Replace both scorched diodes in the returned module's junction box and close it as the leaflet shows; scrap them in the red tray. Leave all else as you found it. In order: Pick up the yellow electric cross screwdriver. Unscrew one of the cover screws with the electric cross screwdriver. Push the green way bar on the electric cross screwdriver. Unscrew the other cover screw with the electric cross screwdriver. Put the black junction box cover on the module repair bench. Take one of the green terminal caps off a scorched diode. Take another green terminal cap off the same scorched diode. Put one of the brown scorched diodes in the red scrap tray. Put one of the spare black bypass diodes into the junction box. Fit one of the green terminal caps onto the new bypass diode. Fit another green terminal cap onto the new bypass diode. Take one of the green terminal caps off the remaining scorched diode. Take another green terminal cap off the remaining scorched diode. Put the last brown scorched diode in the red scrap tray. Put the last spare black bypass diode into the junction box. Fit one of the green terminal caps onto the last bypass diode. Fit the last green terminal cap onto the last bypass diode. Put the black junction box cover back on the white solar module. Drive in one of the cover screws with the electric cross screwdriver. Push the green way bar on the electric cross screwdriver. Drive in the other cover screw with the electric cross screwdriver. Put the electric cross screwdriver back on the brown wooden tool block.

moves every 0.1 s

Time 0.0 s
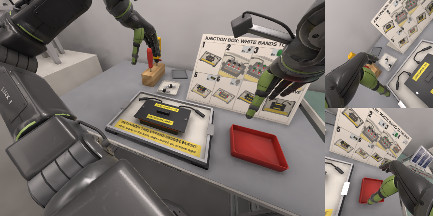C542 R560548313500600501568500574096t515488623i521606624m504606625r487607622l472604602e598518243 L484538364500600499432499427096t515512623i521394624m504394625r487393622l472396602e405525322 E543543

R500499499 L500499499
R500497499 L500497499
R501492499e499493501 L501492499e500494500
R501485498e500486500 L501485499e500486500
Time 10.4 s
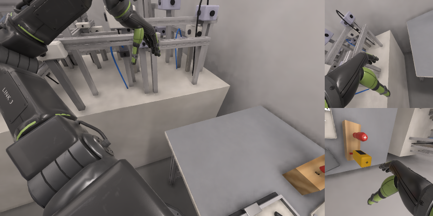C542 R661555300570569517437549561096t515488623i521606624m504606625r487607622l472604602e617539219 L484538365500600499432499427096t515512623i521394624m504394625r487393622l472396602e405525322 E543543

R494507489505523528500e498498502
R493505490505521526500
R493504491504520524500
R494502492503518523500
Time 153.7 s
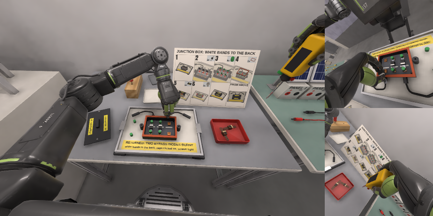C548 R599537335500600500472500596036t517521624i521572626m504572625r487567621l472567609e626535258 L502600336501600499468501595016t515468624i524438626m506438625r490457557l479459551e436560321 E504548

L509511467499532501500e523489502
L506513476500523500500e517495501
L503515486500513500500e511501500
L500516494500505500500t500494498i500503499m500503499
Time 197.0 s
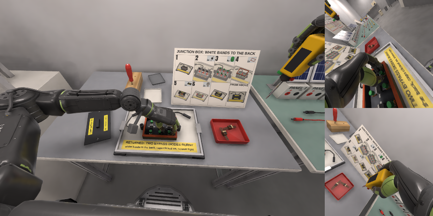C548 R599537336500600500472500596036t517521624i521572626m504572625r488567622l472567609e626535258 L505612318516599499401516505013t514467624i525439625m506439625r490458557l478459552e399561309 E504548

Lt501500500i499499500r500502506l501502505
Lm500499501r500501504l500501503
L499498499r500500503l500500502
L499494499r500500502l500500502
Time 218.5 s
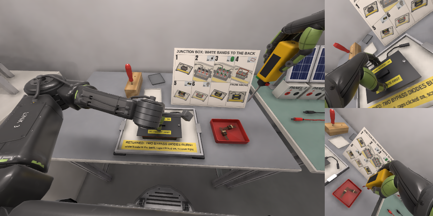C548 R578542334500600500484500599036t516521624i521571626m504572625r488567621l472567609e624533262 L495604326502600503493503400066t515493625i524413625m507413625r490460566l479461560e416555318 E504548

R434512493500511500500e484484527 L489478503497504481500
R434511493500511500500e478480532 L485476504496507472500t500501500
R434511493500510500500e472478535 L481474505495508467500
R434512493500510500500e466477537 L480472506494508465500
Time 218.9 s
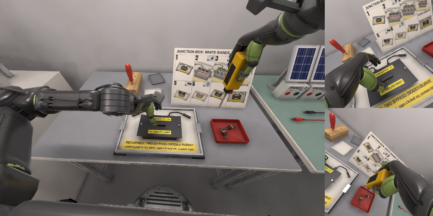C548 R551548332501600500500500600036t516521624i521571626m504572625r488567621l472567609e615525275 L491594328538592495485501401066t515494625i523413625m507413625r490460566l479461560e392558303 E504548

R435512493500510501500e458477539 L481471506493508464500
R437512494500510501500e450477538 L483472506492508464500
R438512494500510501500e444479535 L485475507492508466500
R441511494500510500500e440481531 L487479507492507469500e484509471
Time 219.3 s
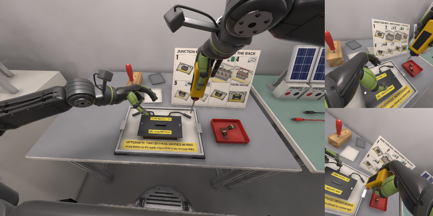C548 R523553330500600500515500599036t516521624i521571626m504572625r488567621l472567609e595515291 L486581330576561478473499404066t515494625i523413625m507413625r490460566l479461560e375560282 E504548

R443510494500510500500e438485526 L489483506493505474500e492517481
R446510494500510500500e439489520 L493488504495503482500e498518489
R454509494500509501500e446493514 L497492502497501489500e500513495
R468505496501506501500 L500495500
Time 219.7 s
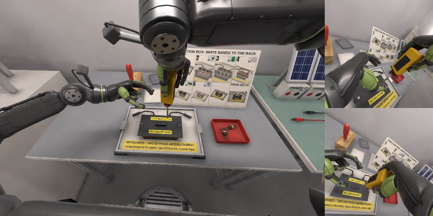C548 R502558328501600499527500596036t516521624i521571626m504572625r488567621l472567609e570510300 L483575332588537471469500405066t515494625i523413625m507413625r490460566l479461560e373566276 E504548

R483502497501503501500
R495500498
hold
R501498499500500500500
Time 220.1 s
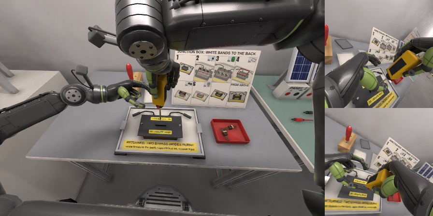C548 R495560327500600500531500595036t516521624i521571626m504572625r488567621l472567609e564510301 L483574332589534471469500405066t515494625i523413625m507413625r490460566l479461560e373567276 E504548

hold
hold
hold
hold
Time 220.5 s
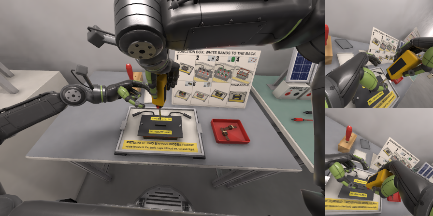C548 R495560327500600500532500595036t516521624i521571626m504572625r488567621l472567609e564510301 L483574332589534471469500405066t515494625i523413625m507413625r490460566l479461560e373567276 E504548

hold
hold
R502498499 L502499498
R503498499 L503499498500501500500
R504498498 L504499498
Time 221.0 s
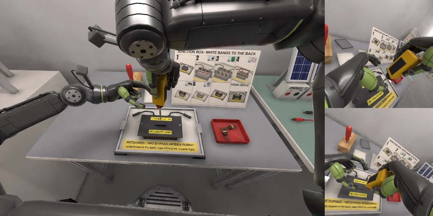C548 R495560327500600500532500595036t516521624i521571626m504572625r488567621l472567609e565510301 L484574332589534470468500405066t515494625i523413625m507413625r490460566l479461560e374567276 E504548

hold
hold
hold
R500498499
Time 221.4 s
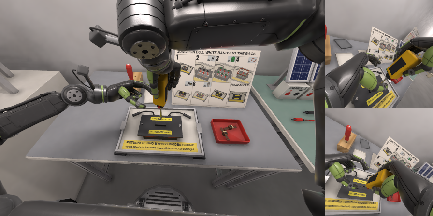C548 R496560327500600500532500595036t516521624i521571626m504572625r488567621l472567609e565510301 L484574332589534470468500405066t515494625i523413625m507413625r490460566l479461560e374567277 E504548

hold
hold
hold
L512503495500501500500
L523507491
